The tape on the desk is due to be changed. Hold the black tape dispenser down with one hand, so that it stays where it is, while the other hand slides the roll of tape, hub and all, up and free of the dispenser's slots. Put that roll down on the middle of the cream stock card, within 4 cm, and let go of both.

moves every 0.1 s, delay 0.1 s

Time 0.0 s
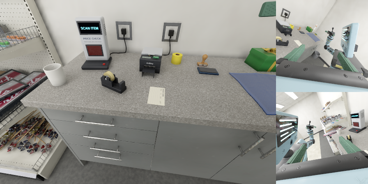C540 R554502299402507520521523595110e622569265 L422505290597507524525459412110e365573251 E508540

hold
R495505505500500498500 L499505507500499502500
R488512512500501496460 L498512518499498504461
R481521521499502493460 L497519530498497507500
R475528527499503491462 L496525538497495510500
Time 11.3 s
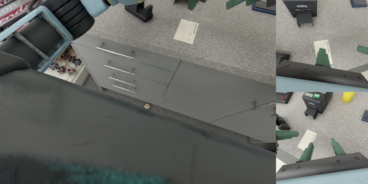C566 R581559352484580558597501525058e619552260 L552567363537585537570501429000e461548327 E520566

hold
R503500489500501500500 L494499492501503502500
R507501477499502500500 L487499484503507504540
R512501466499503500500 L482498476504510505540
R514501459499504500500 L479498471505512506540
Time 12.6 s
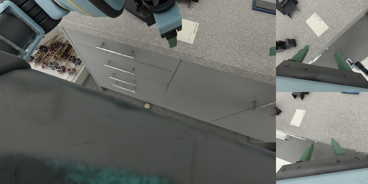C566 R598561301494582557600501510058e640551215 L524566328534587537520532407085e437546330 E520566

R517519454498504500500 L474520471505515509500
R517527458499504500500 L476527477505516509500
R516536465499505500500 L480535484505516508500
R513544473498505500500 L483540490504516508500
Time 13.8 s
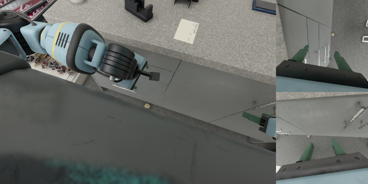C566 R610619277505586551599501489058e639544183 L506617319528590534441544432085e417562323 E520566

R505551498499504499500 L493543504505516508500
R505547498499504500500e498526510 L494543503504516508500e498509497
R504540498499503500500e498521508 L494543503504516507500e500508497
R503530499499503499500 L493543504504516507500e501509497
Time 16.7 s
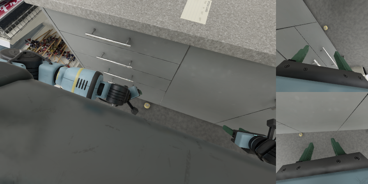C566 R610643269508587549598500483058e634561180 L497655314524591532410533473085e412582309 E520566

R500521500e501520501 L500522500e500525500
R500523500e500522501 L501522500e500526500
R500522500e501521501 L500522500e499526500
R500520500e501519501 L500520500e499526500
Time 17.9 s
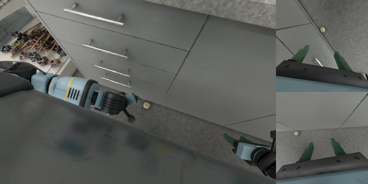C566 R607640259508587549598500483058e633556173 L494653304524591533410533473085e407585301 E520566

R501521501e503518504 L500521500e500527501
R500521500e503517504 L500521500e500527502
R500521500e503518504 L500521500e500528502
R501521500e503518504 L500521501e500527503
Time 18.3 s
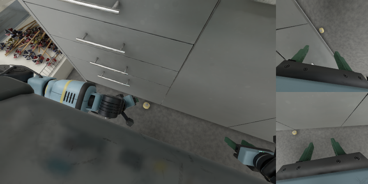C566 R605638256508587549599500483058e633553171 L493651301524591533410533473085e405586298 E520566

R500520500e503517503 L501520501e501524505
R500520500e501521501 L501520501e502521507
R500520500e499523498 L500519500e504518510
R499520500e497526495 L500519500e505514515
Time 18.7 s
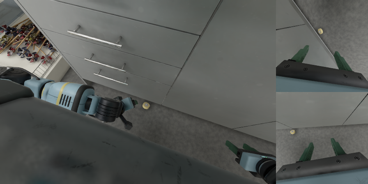C566 R604636252508587549599500483058e632549167 L492649297524591533410533473085e404583297 E520566

R500521501e495529492 L501521500e509509520
R501521500e495527493 L501521500e511506521
R501519500e496523495 L500519501e512503521
R501519500e495524494 L500519500e515500522
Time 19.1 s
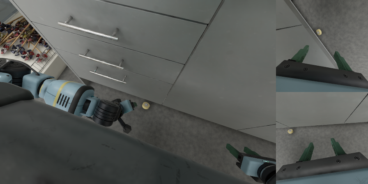C566 R603635250508587549599500483058e629552162 L491648295524591533410533473085e408578303 E520566

R500518500501501500500e494525493 L501518500500500500500e517498522
R500515500e493523492 L500514500e517496520
R500512500e491522491 L500512500e517493517
R500509500e490520490 L500509500e515492513
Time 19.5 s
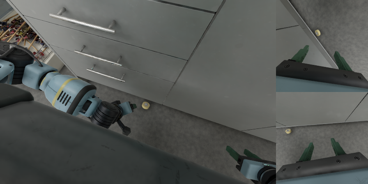C566 R602635248509587549598500482058e626555157 L490648293524591533410534473085e414569310 E520566

R499506499e489517491 L500506500e512493508
Re492511493 Le507495504
R500501500
hold
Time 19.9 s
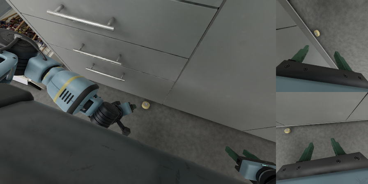C566 R602636248509586550598500482058e622559154 L490649293524591533410533473085e417566312 E520566

hold
hold
L502509500499503504500
L503519500498507507500
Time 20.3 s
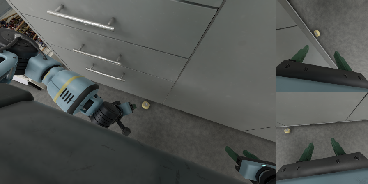C566 R602636248509586549598500482058e622559154 L491652293522593531408530476085e419566313 E520566

L505528500499511508500
L505534499501513507500
L506538499502515507500e525512498
L506540500502516507500e528513496
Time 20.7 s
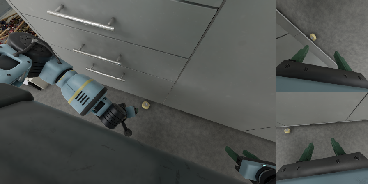C566 R602636248509586549598500482058e622559154 L493667293517594529402519496085e428570312 E520566

L507540501503516507500e528514494
L507540501503516507500e525517491
L509540503503517506500e519521487
L510540504502517505500e517522485
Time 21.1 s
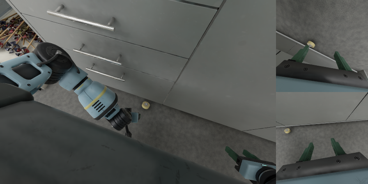C566 R602636248509586549598500482058e622559154 L496682294515594529402511518085e439578308 E520566

L512537508503516504500e518519485
L515535512504517504500e517519483
L518531517504517503500e519516484
L521525521505517502500e519514485
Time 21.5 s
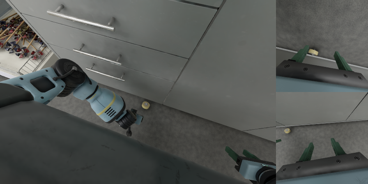C566 R602636248509586549598500482058e622559154 L502698298517594530409504542085e447586301 E520566

L521518523506516501500e516512486
L518514521505514500500e514510487
L515511518504511500500e511508489
L511508513503508500500e506508490
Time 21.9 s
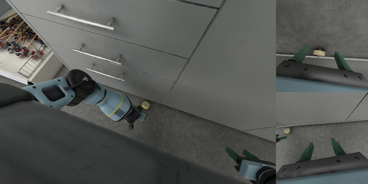C566 R602636248509586549598500482058e622559154 L510704308523592532420499560085e453591295 E520566

L505504506502504500500
L501501502
hold
hold
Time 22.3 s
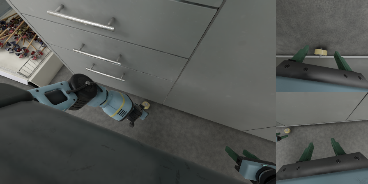C566 R602636248509586549598500482058e622559154 L512705309524591533422498563085e454592294 E520566

L504505506500498499500
L507510511500497497500
L510512513500498497500
L509511514501499497500
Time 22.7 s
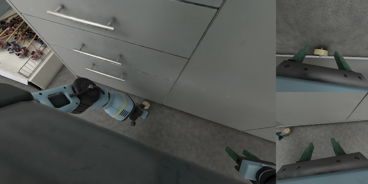C566 R602636248509586549598500482058e622559154 L514709313526590534421500561085e458595289 E520566

L509509512502500497500
L507509511503500497500
L507507509503500497500
L505505507502500497500
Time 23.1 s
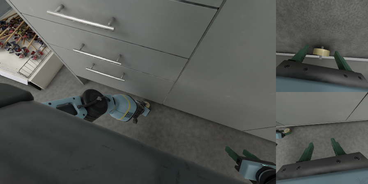C566 R602636248509586549598500482058e622559154 L518713318531588537421502561085e464599280 E520566

L503503505
L502502504501501498500
L501501502501501498500
L501501501501501498500e507504485
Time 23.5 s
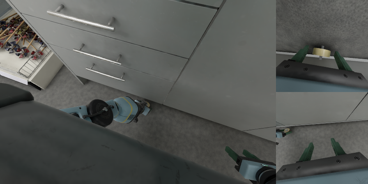C566 R602636248509586549598500482058e622559154 L519714319533586538421503562085e468601274 E520566

Le507503487
L500500500
hold
hold
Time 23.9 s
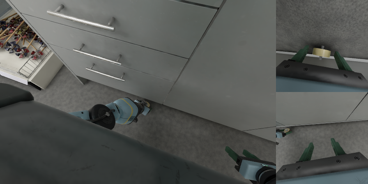C566 R602636248509586549598500482058e622559154 L519714320534586538422504562085e469602271 E520566

L500500500500500500460
L500500500500500500460
L500500500500500500460
L500500500500500500460
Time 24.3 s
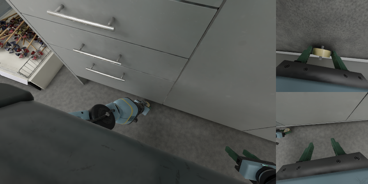C566 R602636248509586549598500482058e622559154 L519714320534586538422504562055e469602271 E520566

L500500500500500500460
L500500500500500500490
L500500500500500500490
L499500499499500501490
L498498497498500503500
L495497493497500503500
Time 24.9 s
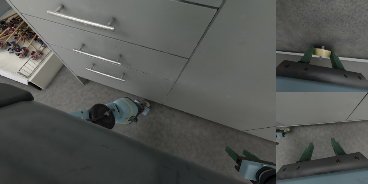C566 R602636248509586549598500482058e622559154 L519714319533587537422504562054e467600276 E520566

L492497490497500503500
L491499488497499502500
L492501490498499502500
L494502493
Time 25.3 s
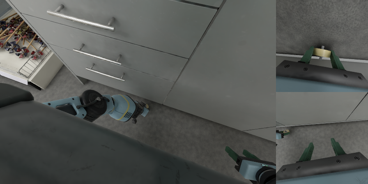C566 R602636248509586549598500482058e622559154 L516713315530589534421503561054e460598283 E520566

L497502496500500501515
hold
L500501499
hold
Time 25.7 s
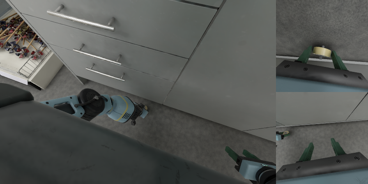C566 R602636248509586549598500482058e622559154 L514714313528590534421502561069e460598283 E520566

hold
hold
L502502502501504501500
L503504503502507501500
L504505503502506500500
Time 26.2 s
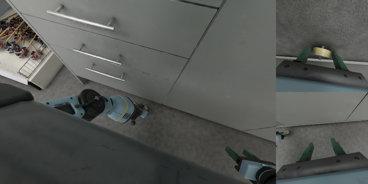C566 R602636248509586549598500482058e622559154 L515714314529590534423501564069e462599281 E520566

L503504502502503499500
L501502501
L500501500
hold
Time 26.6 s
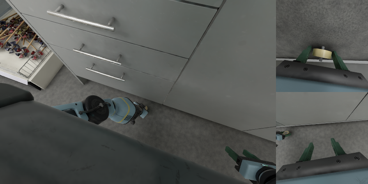C566 R602636248509586549598500482058e622559154 L516716315531589534426500567069e464600278 E520566

L500500500500500500460
L500500501500500500460
L500500501500500500460
L500500500500500500460
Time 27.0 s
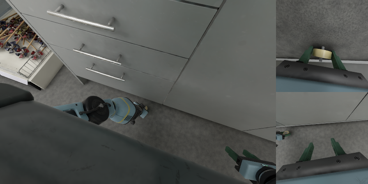C566 R602636248509586549598500482058e622559154 L516716315531589534426500567055e464600277 E520566

L499499499500500501490
L496495496499500502490
L493489491497499502490
L489484486495498503500e471487532
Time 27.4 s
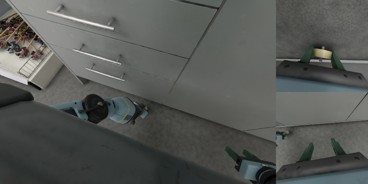C566 R602636248509586549598500482058e622559154 L515714313529590533426499567055e460598284 E520566

L485480481495497503500e470486530
L482478478494492501500
L480478475492486500500
L479476474492483499500
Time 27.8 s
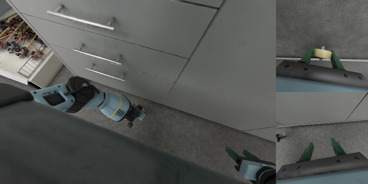C566 R602636248509586549598500482058e622559154 L506704304523593528418503557055e446592295 E520566

L480473476493483499500
L482469480494483498500
L485465484495483498500
L487462489497482497500
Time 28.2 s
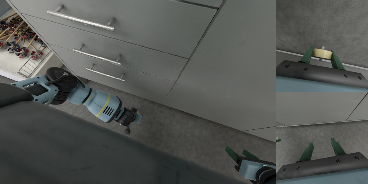C566 R602636248509586549598500482058e622559154 L499693296519595525407509537055e432588300 E520566

L489461492497482496500
L491460495497482495500
L492460497498482495500
L493460499499483494500
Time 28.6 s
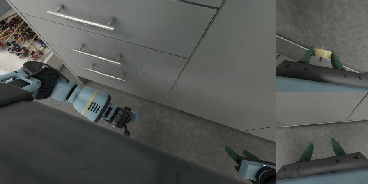C566 R602636248509586549598500482058e622559154 L494676293518595525402516510055e420584302 E520566

L494460500499483494500e481489503
L495460500498483494500
L495462499498484494500
L495468500499487494500
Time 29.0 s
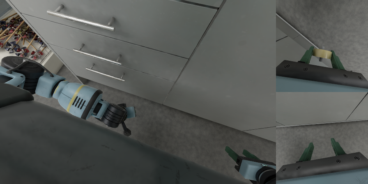C566 R602636248509586549598500482058e622559154 L491658293519594528404524485055e411579302 E520566

L496476500500490495500
L497486500500494497500
L499495500500497499500
L500500500
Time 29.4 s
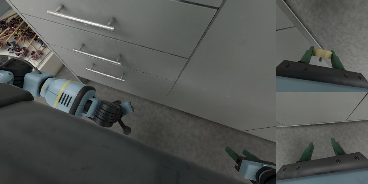C566 R602636248509586549598500482058e622559154 L490649293522593530409530473055e408578302 E520566

hold
hold
R500499500e497502496 L500499500
R500496500e492506493 L500496499e498499497
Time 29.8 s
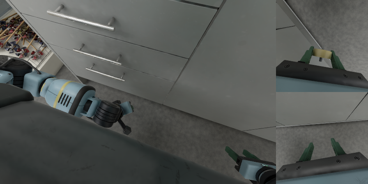C566 R602636248509586550598500482058e622560154 L490649293521593530409530472055e408578302 E520566

R500492499e489506491 L500491500e496499495
R500487499e489503491 L500487500e496496494
R499482500e490499492 L500482500e496491494
R500477500e490495493 L500478500e496487494
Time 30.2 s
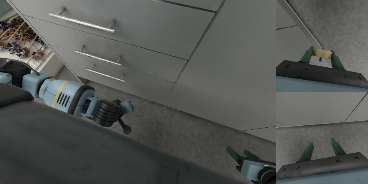C566 R602634248509587549598500482058e618564150 L490647293521593530409530472055e406579300 E520566

R500474501e491493493 L500474500e496484494
R500474500e492491494 L500474500e497482494
R500475500e493490495 L500475501e498481494
R500478500e494489496 L500478501501500500500e498480494
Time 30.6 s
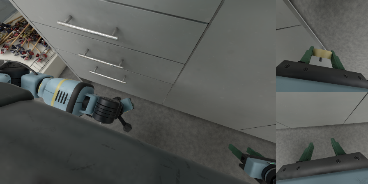C566 R603631250509586549598500482058e615568150 L491644296521593530409530472055e406580300 E520566

R500479501e494488497 L500478501e498479494
R500479501e495487498 L500478500e499478494
R500478500e494486498 L500478500e499478494
R500477500e494486497 L501477500e499477494
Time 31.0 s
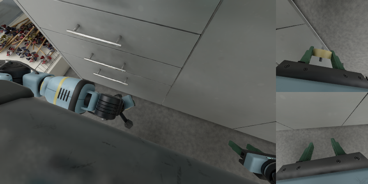C566 R605632254509586550598500482058e614573152 L492645299521593531409530472055e406581300 E520566

R500479500e495486498 L501479500e499477494
R500478501e495485498 L500479500e499477494
R500479501e495485498 L500479500e498477494
R500480500e495485498 L500479500e499477494
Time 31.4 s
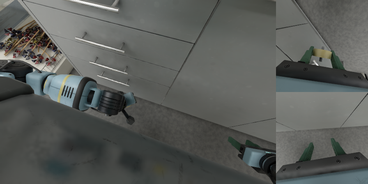C566 R606633258509586550598500482058e613577155 L494646303521593531409530473055e407582302 E520566

R500479500e495484498 L500479500e499477494
R500479501e495483499 L500479500e499477494
R500479500e495483499 L500478500e499476494
R500479500e495483498 L500478500e499477494
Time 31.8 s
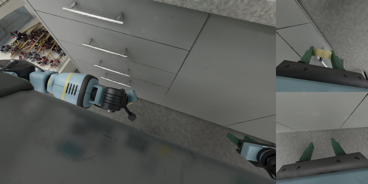C566 R607635261509586550598500482058e612582159 L495648307521593531409530473055e408583303 E520566

R500478500e496483499 L500478500e499477495
R500480500e496484499 L500480500e499478495
R500480500e496484499 L500481501e499478495
R500479501e496483499 L500480500e499478495
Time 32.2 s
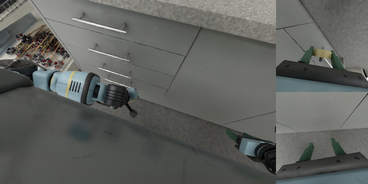C566 R609637265509586550598500482058e612585162 L496650310521593531409530473055e409584304 E520566

R499479500e496483499 L500479500e499478495
R499479500e496483499 L500478500e499478495
R500478500e497483499 L500478500e499478496
R500479500e497483500 L500480500e499480496
